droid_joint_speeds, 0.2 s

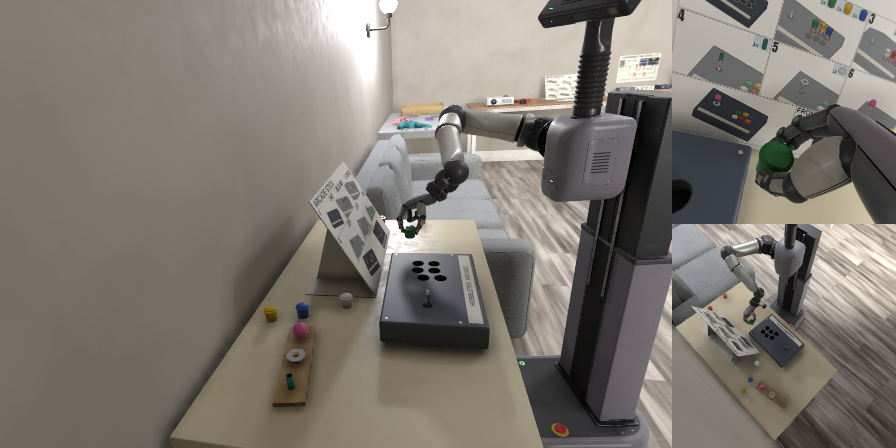R joints 105 25 66 114 47 70 -37, 513 45 119, 24 41 -88, 86 -51 0, 23, tips 13 20 104, 20 55 105, 6 57 105, -9 36 47. Torso joints 744. Base. Camera 640 1049 553, 7 -93 -37, -100 -4 -9

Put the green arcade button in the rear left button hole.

[-0.11, -0.83, 0.16, -0.61, 0.24, 0.23, 0.14, 0.90, 0.000, 0.000, 0.000, 0.000, 0.000, 0.000, 0.000, 0.000, 0.000, 0.000, 0.000, 0.000, -0.001, 0.000, 0.000, 0.00]
